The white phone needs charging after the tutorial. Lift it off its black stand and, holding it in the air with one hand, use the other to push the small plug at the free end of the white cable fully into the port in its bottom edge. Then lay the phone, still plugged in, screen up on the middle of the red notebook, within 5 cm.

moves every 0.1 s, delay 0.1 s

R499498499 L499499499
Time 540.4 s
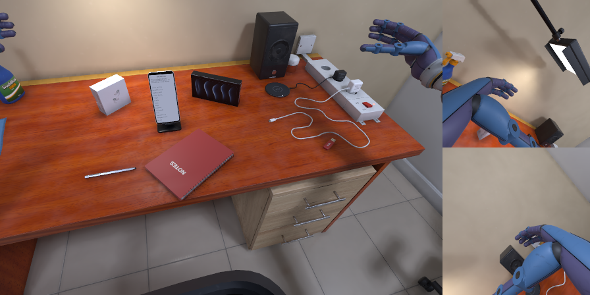C548 R594554394417499555555494583116t515473639i523611642m506611642r489611637e647645262 L396548366589500546546500411116t515527639i523389642m506389642r489389637e364649248

Ri499500500m500498500
Ri497500500m499475498r500488501
Ri495500500m499442479r499450491
Ri494500500m500433453r500428464
Ri495500500m501455450r502440437
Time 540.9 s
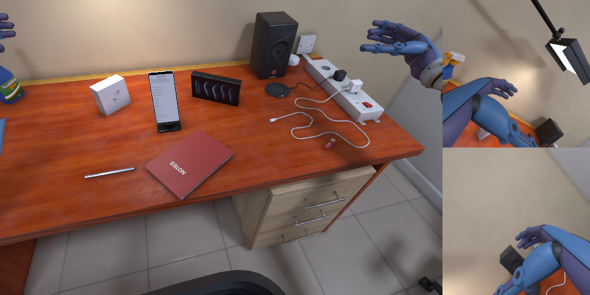C548 R594554394417499555555494583100t515473639i519611642m505565630r489575634e647645262 L396548366589500546546499411116t515527639i523389642m506389642r489389637e364649248

Rm502483463r502472446
Rm501496484
Rm500499493r501500492
hold
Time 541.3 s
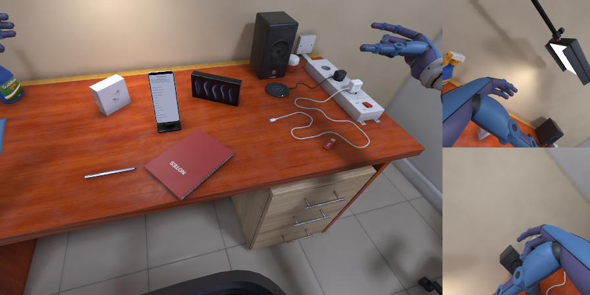C548 R594554394417499555555494583085t515473639i515611642m507535583r491531573e647645262 L396548366589500546546499411116t515527639i523389642m506389642r489389637e364649248

R500495498 L500495498e498497498
R500488498m500500499e502490499 L500489498e493488494
R499480497501500500500e503482498 L499481497501500500500e490478491
R499475497e503476498 L499475497e490472491
